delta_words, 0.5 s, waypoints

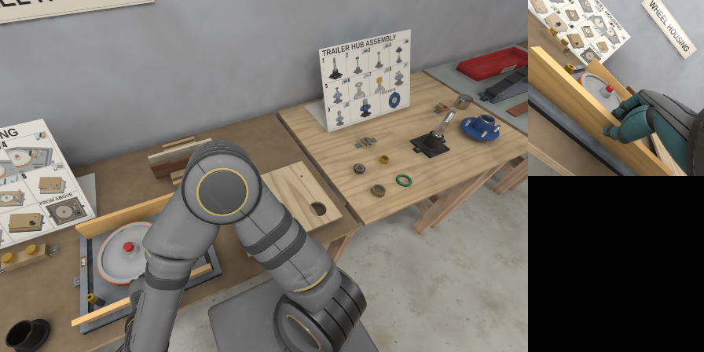R -260 614 162, -16 94 29, -35 -33 87, 7, tips 13 29 105, 18 48 106, 3 49 105. Base. Camera 1483, 0 78 63, 100 0 0

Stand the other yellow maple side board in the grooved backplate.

R left 1 down 3 away 12 tipnear 12 tipright 6 close 7t502518494i499486494m500495498
